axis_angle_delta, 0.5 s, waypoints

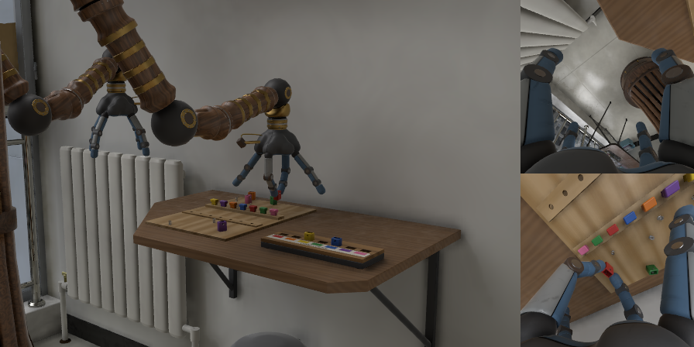R 661 -451 79, 1 0 -100, 100 2 1, 19, tips 0 -19 179, 137 0 165, 0 20 179, -138 0 164. L 591 84 175, 0 0 -100, 0 -100 0, 195, tips 0 110 179, 110 0 179, 0 -110 179, -110 0 179. Camera -938 -1261 432, 87 47 -17, 48 -88 0

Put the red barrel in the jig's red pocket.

right position: -10.4 -5.9 -0.1; rotation: -0.01 0.01 1.00 31.1; gripper: 0.4; thumb: 0.0 0.2 -0.1; index: 0.3 0.0 -0.3; middle: 0.0 -0.4 -0.2; ring: 0.1 0.0 0.0
left position: 0.0 0.0 0.0
